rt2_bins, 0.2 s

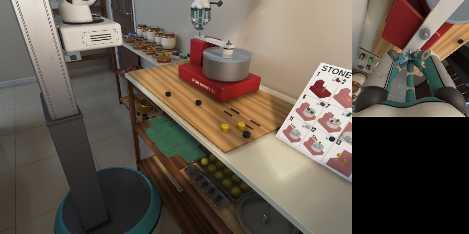R 672 92 1130, 0 0 -100, -95 31 0, 11, tips 0 -13 145, 13 -5 146, 8 11 146, -9 11 146, -14 -5 146. Base. Camera -114 -933 1347, 45 72 -53, 85 -52 0

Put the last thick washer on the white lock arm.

0 128 127 122 128 128 128 255 128 128 128 128 128 128 128 128 128 128 128 128 128 128 128 128 128 128
